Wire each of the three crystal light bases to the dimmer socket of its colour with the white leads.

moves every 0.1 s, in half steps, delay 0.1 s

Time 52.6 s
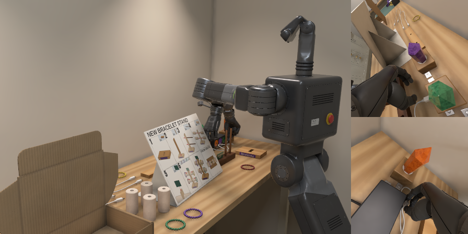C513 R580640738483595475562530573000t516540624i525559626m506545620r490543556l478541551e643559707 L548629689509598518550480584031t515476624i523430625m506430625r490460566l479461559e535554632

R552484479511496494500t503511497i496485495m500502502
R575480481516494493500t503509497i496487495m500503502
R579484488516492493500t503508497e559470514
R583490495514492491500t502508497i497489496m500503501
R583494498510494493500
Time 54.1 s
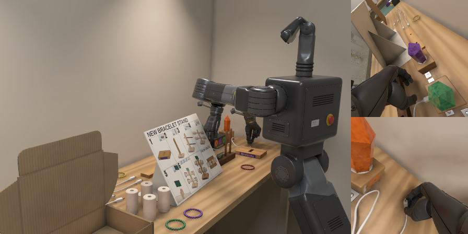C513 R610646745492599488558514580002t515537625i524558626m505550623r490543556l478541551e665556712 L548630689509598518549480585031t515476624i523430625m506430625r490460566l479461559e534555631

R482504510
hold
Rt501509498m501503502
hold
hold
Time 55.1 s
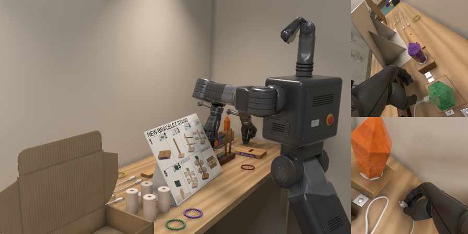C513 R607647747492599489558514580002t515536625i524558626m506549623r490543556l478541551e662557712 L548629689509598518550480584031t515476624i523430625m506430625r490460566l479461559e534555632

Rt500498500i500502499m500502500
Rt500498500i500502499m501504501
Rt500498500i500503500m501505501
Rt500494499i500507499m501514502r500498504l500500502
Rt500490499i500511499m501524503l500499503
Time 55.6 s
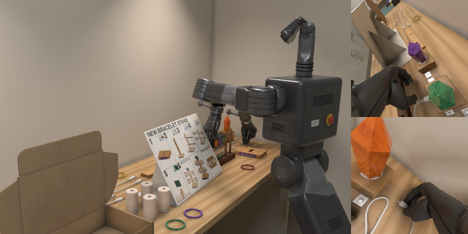C513 R607647747492599489558514580008t515533625i524561626m506551622r490543556l478541551e662557712 L548629689509598518550480584031t515476624i523430625m506430625r490460566l479461559e534555632

Ri500508499m500523503r500498507l501498506
Rm499509501
Rm499499501r500500504l500500503
Rr500500502l500500502
Rr500500502l500500502
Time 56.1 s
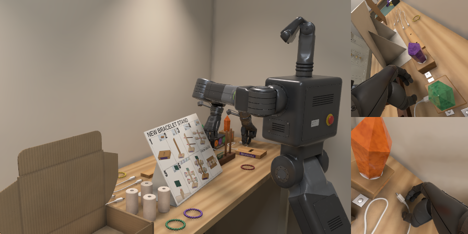C513 R607647747492599489558514580032t515523624i524570625m506571625r490541564l478540557e662557712 L548629689509598518550480584031t515476624i523430625m506430625r490460566l479461559e534555632

Rr500500502
hold
hold
R497484503504510496500t500505500i500496500m500495500
R492472509508520494500
R486464514513528490500i500496500
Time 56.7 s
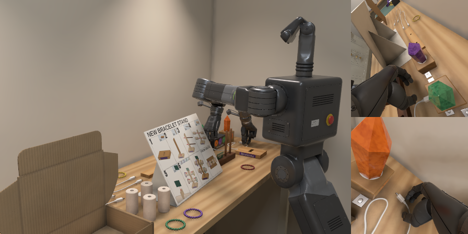C513 R607646748493599491561512578027t515526624i524568625m506568626r490541566l478539559e660557711 L548629689509598518550480584031t515476624i523430625m506430625r490460566l479461559e534555632

R485470516514532489500t500503499i499499500m500498499
R487494513511526489500t500508498i499497499m500496498r500500498l501500499
R492522509507516493500t500501500i499500500m500499500r500499500l500500501
R497536503t500504499i500498499m500498499r500500499l500500499
R500532500t501508498i500496499m500496499r500500497l500500497
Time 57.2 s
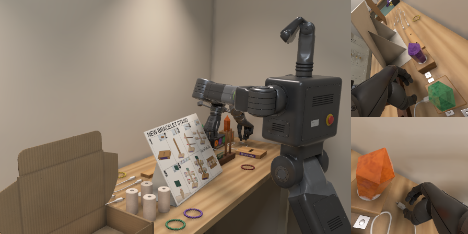C513 R604645752499600500576500565018t515532623i523565625m506563625r490540565l479539559e649560709 L548630689509598518550480584031t515476624i523430625m506430625r490460566l479461559e534555632

R503518497t500497501i501500501m500502501r500500501l500500501
R500506497l500500502
Rt499492502r500500502l500500502
Ri500502501r500500501
R500500497t499496500i500502500m501502500
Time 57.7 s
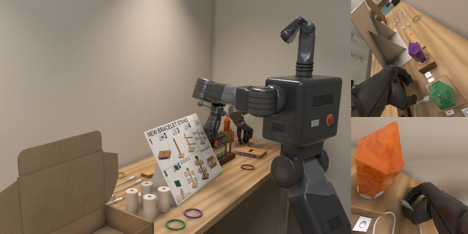C513 R604648752499600501576500565019t515530624i524564625m506564625r490540566l478539560e649562709 L548629689509598518550480584031t515476624i523430625m506430625r490460566l479461559e534555632

Rt500504500i500495500m501495500
Rm500495500
hold
Rt500504500i500494500m500495500
R499500496500500500500t500504500i500494500m500495500
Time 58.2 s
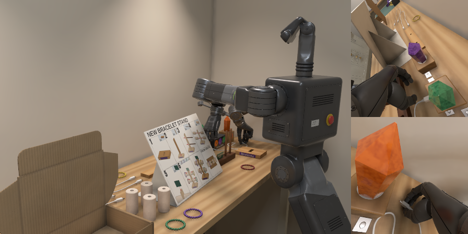C513 R604648752499600501576500564011t515534624i524560626m506559625r490540566l478539559e649562709 L548629689509598518550480584031t515476624i523430625m506430625r490460566l479461559e534555632

Rt500504500i500493499m500495500
R499502496t500503499i499497499m500499499
Rt501509497i499496498m500497498r500500498l501500499
Rt502514495i498494497m499495497r500500497l501500497
Rt502515495i498493497m499494497r500500497
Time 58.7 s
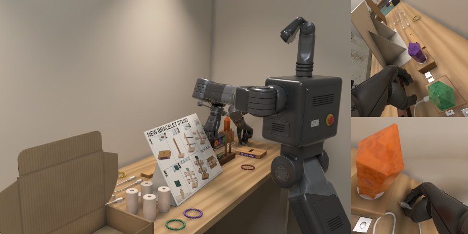C513 R604648752499600501577500564007t515535624i524557626m506557625r490540565l479539558e649562709 L548630689509598518550480584031t515476624i523430625m506430625r490460566l479461559e534555632

Ri498492497m499493497r500500497l501500497
Rr500500497
Rr500500497l500500498
Rr500500497l500500498
hold
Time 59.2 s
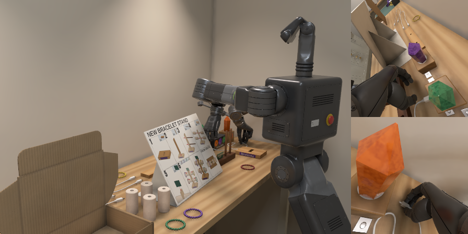C513 R604648752499600501576500564006t515536624i524557625m505556625r490540560l479539554e649562709 L548629689509598518550480584031t515476624i523430625m506430625r490460566l479461559e534555632

R500496494r500501497l500501498
R500480494
R497458492499498501500
R483442477493494507500r499501499l500501499
R467444459486488511500t502511496i499493498m500495498e510460504
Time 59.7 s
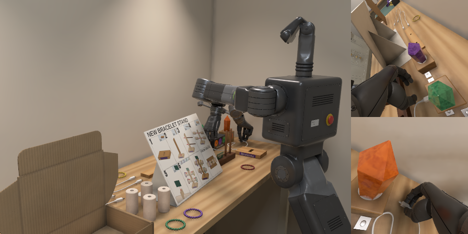C513 R603642750498600499575503566006t515536624i524557625m505556625r490541557l479541552e651558710 L548630689509598518550480584031t515476624i523430625m506430625r490460566l479461559e534555632

R450462442479482516500t501509497i499494498m501496498r500501499l500501499
R442480434476478516500r500501499l500501499
R443496435477480514500m500496498
R450502442482484513500r500502499
R472502463
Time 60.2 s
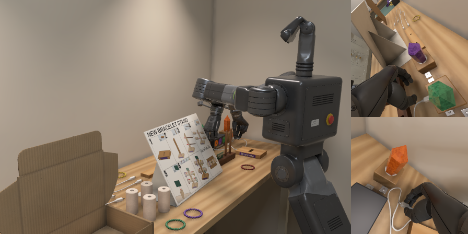C513 R589637735487597480563524574006t514535624i524557625m506557625r490542556l478542551e651554710 L548630689509598518550480584031t515476624i523430625m506430625r490460566l479461559e534555632

R489500483
R499496496499500501500
hold
hold
R479506507500506497500
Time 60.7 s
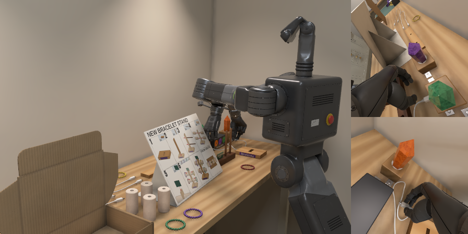C513 R588638733486596478561526575006t514535624i524557625m506557625r490543556l478542551e651554710 L548629689509598518550480584031t515476624i523430625m506430625r490460566l479461559e534555632

R462514516500512497500
R460512514
R477504509
R489496506
R493496504
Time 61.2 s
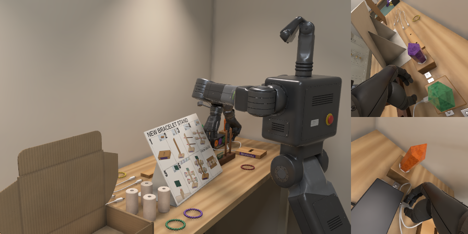C513 R581640737486597478565526571006t514535624i524557625m506557625r490543556l478542551e642558707 L548630689509598518550480584031t515476624i523430625m506430625r490460566l479461559e534555632

R493496504
R490498504
R489498506
R486498506t503512497i499493498m500494498
Rt503513496m500493497
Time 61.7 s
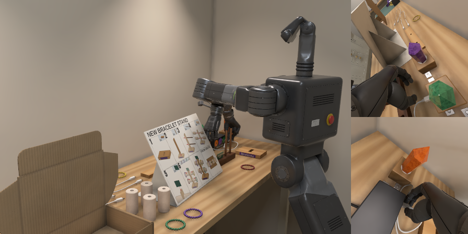C513 R580640738486597478566525571006t512536624i524556625m506558625r490543556l478542551e640559706 L548629689509598518550480584031t515476624i523430625m506430625r490460566l479461559e535555632

Rt504513496i498493498
R492494500t504513496i498492497m500491496
hold
hold
R483490500t505518494i498490496m499489495
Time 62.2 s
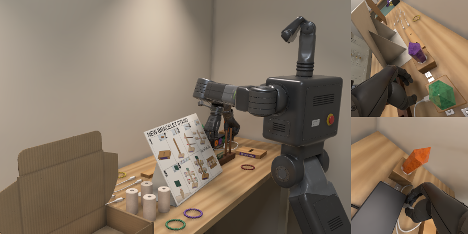C513 R580640738487597478566525571006t512536624i524556625m507558626r490543556l478542551e639559706 L548629689509598518550480584031t515476624i523430625m506430625r490460566l479461559e535555632

R476488499501500504500t505519493
R477488497
R480490497i498489496
hold
hold
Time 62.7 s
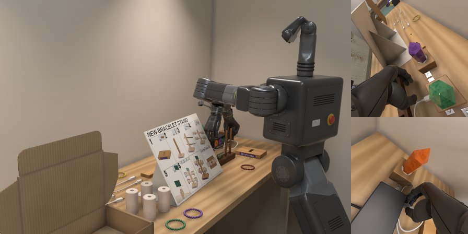C513 R579640738486597478566525570005t511538623i524557626m506559626r490543556l478542551e638559706 L548629689509598518550480584031t515476624i523430625m506430625r490460566l479461559e535555632

R473490502
R466490503
R466490503503498506500
R482494501
R493498499501498504500
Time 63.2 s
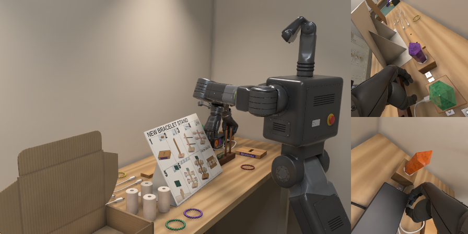C513 R577639739486597479566525570006t510538623i524558626m507560626r490543556l478542551e636560705 L548629689509598518550480584031t515476624i523430625m506430625r490460566l479461559e534555632

R506502497499498501500
R513502496
R517502491
R516502493
R513502493500500497500
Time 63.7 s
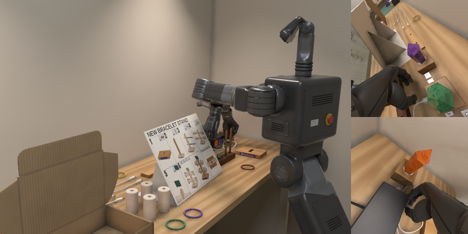C513 R578640739485596478565526571006t513536624i525556626m507559626r490543556l478542551e640559707 L547630689510598518549480585031t515476624i523430625m506430625r490460566l479461559e534555631

hold
hold
hold
hold
R500498500500500500500m499489495
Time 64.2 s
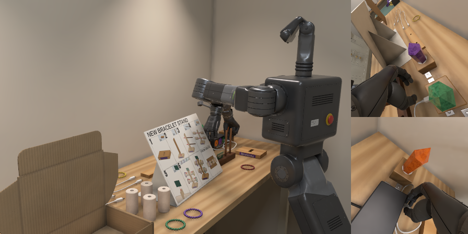C513 R579640738486597478566526571006t516536624i525556626m507557626r490543556l478542551e640559706 L548629689509598518550480584031t515476624i523430625m506430625r490460566l479461559e534554632

R496498501t501516494i498493497m499493496r500499501l501499501
R494498503t500503498i499502499m500502498r500498504l501498503
R497494503t500491500i500511500m500511500r500499506l500499505 L500498497500502500500
R503478503t500488501i501513500m500512500r500498506l501498507 L501498496499514501500
R508460503t501487501i500512500m500510500r500499503l500499505 L503494492499530504500
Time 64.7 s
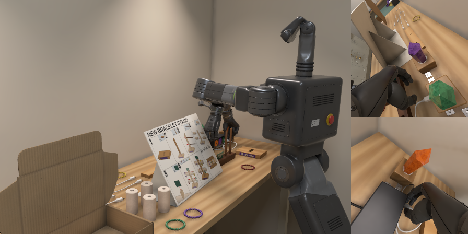C513 R579639739486597478566526571021t515529624i524565625m506566625r490541561l478540556e639558706 L548630689510598517552480583031t515476624i523430625m506430625r490460566l479461559e535554632

R518440493501508499500t500494500i499505500m500504500r500500502l501499503 L506486489499544507500
R525428483503520500500r500500502 L506480486499552510500
R530418473503536500500t500501500l500500501 L506476486499554510500
R531418466504548499500r500500502 L506472486499554510500
R531418463503556497500r500500502 L506468489500554508500
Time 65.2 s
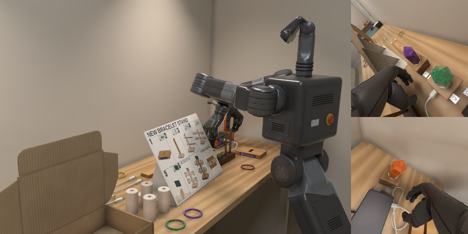C513 R585621735482597484580524555031t515524624i523570625m506570625r490541565l479539560e646548709 L549625686509599512584486553031t515476624i523430625m506430625r490460566l479461559e532547630

R531422463504558496500 L506466489501556510500
R530428465504558496500 L504464490501554510500
R528432463504558496500e511454494 L503462489504556510500
R530436465501558496500e507442490 L506460489506556508500
R527438465501558496500e504440487 L504458487504554507500
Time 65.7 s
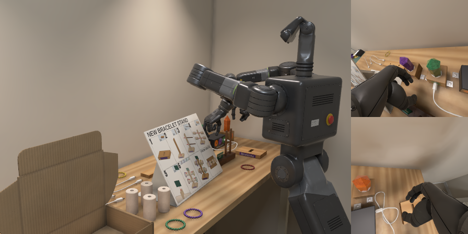C513 R592604728480598497597520511031t515524624i523570625m506570625r490541566l479539560e651537708 L550616684506599511600494507031t515476624i523430625m506430625r490460566l479461559e528537624

R525438466501558496500e508450489 L504454487504554507500
R525440466501558496500e511462491 L503452489507554507500
R525444466500558494500e513462490 L504450490507554507500
R524446467500558494500e513458487 L506448489509556506500
R525448469500556494500 L504444487509556506500
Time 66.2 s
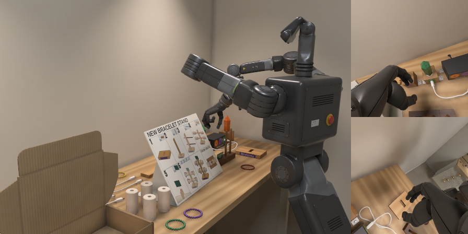C513 R599590720485599508591517462031t515524624i523570625m506570625r490541566l479539560e654525705 L552605682505599513592501460031t515476624i523430625m506430625r490460566l479461559e521527613

R524450470500556494500 L503442486508554503500
R522450469500556494500 L503436489508554503500
R522450469500558494500 L503430489510556501500
R524450470500558494500 L503424489510554501500e469474418
R525450469497558494500 L504416487511554500500
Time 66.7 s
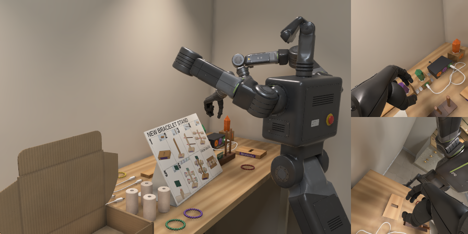C513 R605577713495599513562513423031t515524624i523570625m506570625r490541566l479539560e662520704 L552588679510598517562508422031t515476624i523430625m506430625r490460566l479461559e512520595

R525450469497556494500 L506404486510554499500
R527452470497554497500 L503396486510554499500
R525454472497548497500 L503396489507546499500
R523462474497540497500e537480489 L504412490506534500500
R514476483499524499500 L504444493503520500500
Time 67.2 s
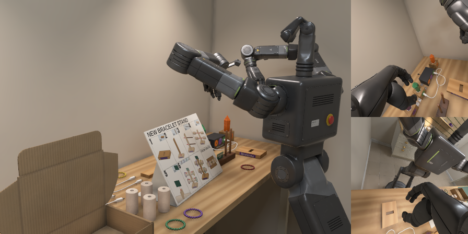C513 R612566706504599511523510403031t515524624i523570625m506570625r490541566l479539560e672515702 L554564677518596519526514404031t515476624i523430625m506430625r490460566l479461559e508517578

hold
hold
hold
hold
hold
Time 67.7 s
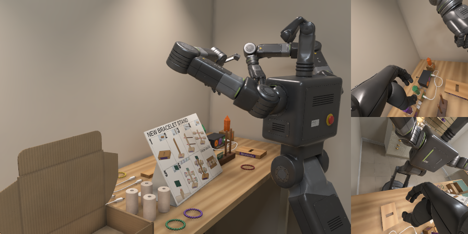C513 R612565706504599511519510402031t515524624i523570625m506570625r490541566l479539560e674514701 L554562677519596518523514404031t515476624i523430625m506430625r490460566l479461559e508517577

L503498497
hold
hold
hold
L501500499 B501502502
B502508508
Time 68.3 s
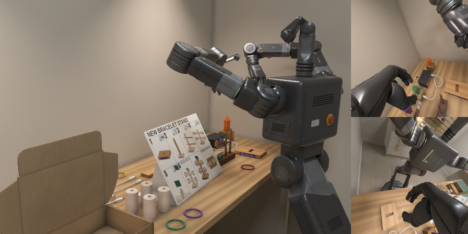C513 R612565705504599511520510402031t515524624i523570625m506570625r490541566l479539560e673514701 L554562677519596518523514404031t515476624i523430625m506430625r490460566l479461559e508517577

B503516516
B504526525
B506535533
L491498492 B507543541
B508550548
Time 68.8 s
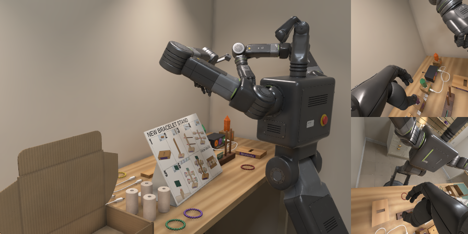C513 R589565697503599511529510405031t515524624i523570625m506570625r490541566l479539560e649514698 L534562663517596520532514406031t515476624i523430625m506430625r490460566l479461559e497517558

B508555554
B509560559
B509564563
B509566565
B509568566
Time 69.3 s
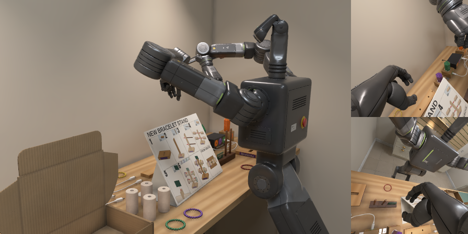C513 R541565671501599512548510413031t515524624i523570625m506570625r490541566l479539560e601514685 L494562626513596523551514415031t515476624i523430625m506430625r490460566l479461559e481517516

B509570567
B509567565
B509564563
R504496499500500500500 B509560559
B508556555
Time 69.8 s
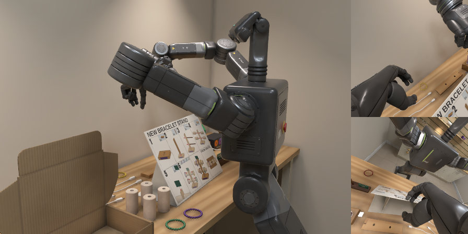C513 R496565630499599512567510426031t515524624i523570625m506570625r490541566l479539560e552514658 L461562575507596526569514429031t515476624i523430625m506430625r490460566l479461559e474517466

B507551549
B507544543
B506536535
B505527527
B503519518
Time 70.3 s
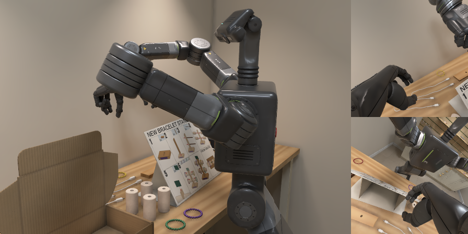C513 R474565599497599512577510437031t515524624i523570625m506570625r490541566l479539560e525514636 L447562540503596527579514440031t515476624i523430625m506430625r490460566l479461559e475517435

B502510510
R504500507
hold
hold
hold
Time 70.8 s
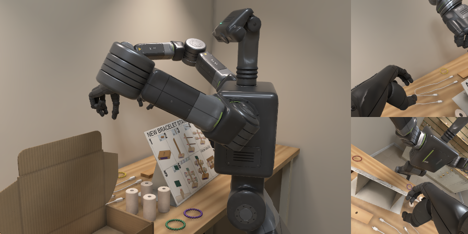C513 R472565597497599511578509438031t515524624i523570625m506570625r490541566l479539560e521514633 L446562538502596526580514441031t515476624i523430625m506430625r490460566l479461559e475517431

hold
hold
hold
hold
hold
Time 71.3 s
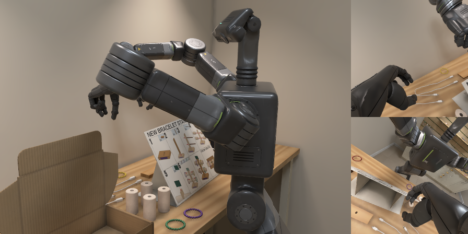C513 R472565597497599511578510438031t515524624i523570625m506570625r490541566l479539560e521514633 L446562537503596526580514441031t515476624i523430625m506430625r490460566l479461559e475517431

R499532504
R496570507499502501500
R492608511497502500500
R490624513496502501500
R492634514494502503500e482556516
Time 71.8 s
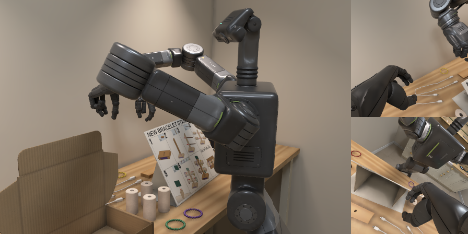C513 R470584599497599510577509437031t515524624i523570625m506570625r490541566l479539560e518522636 L446562537503596526580514441031t515476624i523430625m506430625r490460566l479461559e475517431

R492634514494502503500e482558513
R493634513494502503500e482574516
R492630511496502501500e477584511
R493610510497502503500e482564504
R494588506499502501500e483546497
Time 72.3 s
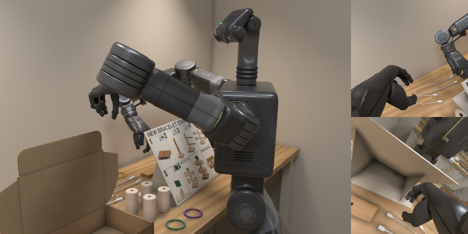C513 R467617602496600506576507436031t515524624i523570625m506570625r490541566l479539560e513540639 L446562537503596526580514441031t515476624i523430625m506430625r490460566l479461559e475517431

R497548503
hold
R501498499
hold
hold
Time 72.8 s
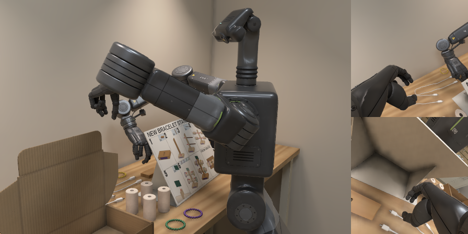C513 R467624602495600505576507435031t515524624i523570625m506570625r490541566l479539560e512543638 L446562537503596526580514441031t515476624i523430625m506430625r490460566l479461559e475517431

R493520499500500497500t500504500i500495500m500495500
R486546500501500493500t500505499i500498499m500498499r500500499
R483570500501500493500t500502500i500499500m500499500r499500500
R483580500503500494500t500501500i500499500m500499500
R490576499t500506499i500496500m500496500r500500499l500500499
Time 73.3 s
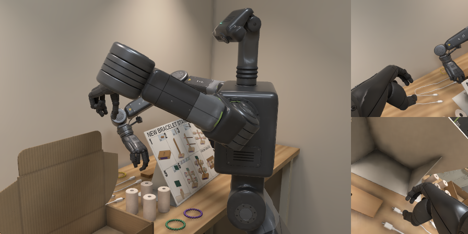C513 R463636603500600506576504435025t515527624i523568625m506568625r490541566l478539560e506551634 L446562537503596526580514441031t515476624i523430625m506430625r490460566l479461559e475517431

R497562500t500499500i501500500m500501500r500499500l501500500
R501548499500500500500t500505499i500498499m500498499r500500499l501500499
R503536500t500498500i500501500m500501500r500500501l500500501
R501518499t500504500i499498500m500497500r500501500l500500499
Rt501508498i499496499m500495499r500500497l500500498
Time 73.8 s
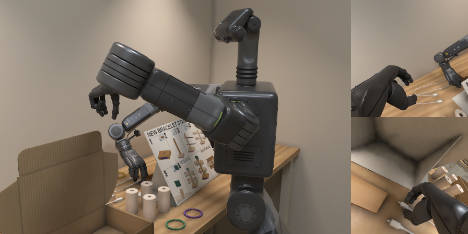C513 R463648603501600506576503435020t515530624i524565625m506565624r490540566l479539559e503559630 L446562537502596526580514441031t515476624i523430625m506430625r490460566l479461559e475517431

R500500500t501512497i499494499m500494499r500500497
Rt500495501i501502501m500502501r500500501l500500501
Rr500500502
Rt499491502m500503502r500500502
Rt499497501m500498502r500500501
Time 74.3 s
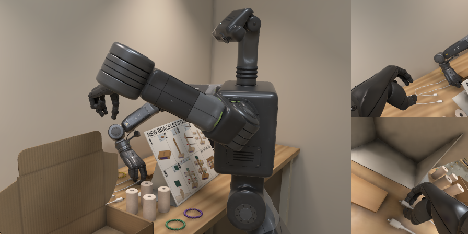C513 R463648603501600506576503435019t515529624i524563625m506563624r490540565l478539559e503559630 L446562537503596526580514441031t515476624i523430625m506430625r490460566l479461559e475517431

Rm500497501
Rt500501500m500496501
Rm500495500
Rm500495500
Rm500495500
